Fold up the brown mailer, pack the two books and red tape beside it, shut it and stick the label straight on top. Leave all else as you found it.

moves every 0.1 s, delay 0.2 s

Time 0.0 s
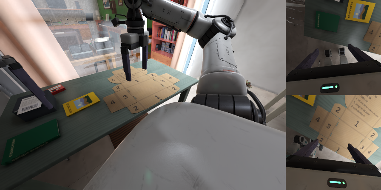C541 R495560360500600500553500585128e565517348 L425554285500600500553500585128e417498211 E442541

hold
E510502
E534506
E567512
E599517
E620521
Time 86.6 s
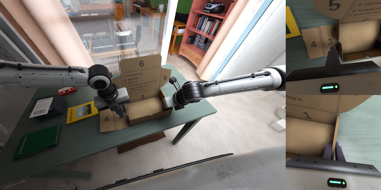C548 R535625337487590542595500531014e613536297 L468615315508599508595490530000e398526279 E488549

L450496488501499505500e470493470
L451500489501500505500e472496469
L455508491501500505500e477502473
L471526495501500505500e489510489
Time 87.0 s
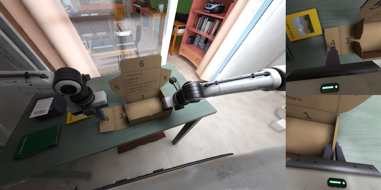C548 R535625337487590542595500531014e613536297 L449614310502599511595495531000e387525269 E488549

L489539499501500505500e502515507
L499529501
L501511501
hold
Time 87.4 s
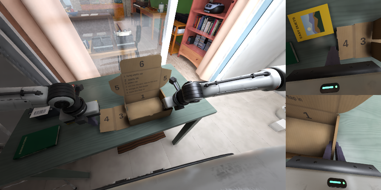C548 R535625337487590542595500531014e613536297 L438626308495599513595500531000e382530264 E488549

hold
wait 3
L500500502
hold
hold
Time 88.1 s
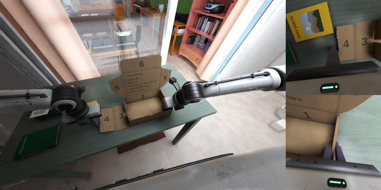C548 R535625337487590542595500531014e613536297 L439626308495599513595501531000e382530265 E488549

hold
L504503503501501500500
L508503505501503499500
L510496504501503496500
L509488504502502493500
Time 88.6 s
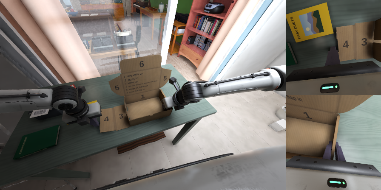C548 R535625337487590542595500531014e613536297 L440627309496599514596500530000e383530266 E488549

L510483504503501491500
L514482505504501489500
L517484506503502489500
L519486507503502491500
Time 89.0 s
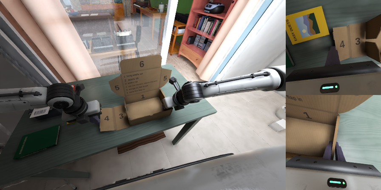C548 R536625337487590542595500531014e613536297 L443622310505599516596491527000e380530262 E488549

L522489507502502492500
R501512497498499500500 L523492507502502493500e503499504
L525494508501501495500e509496512
L526497508
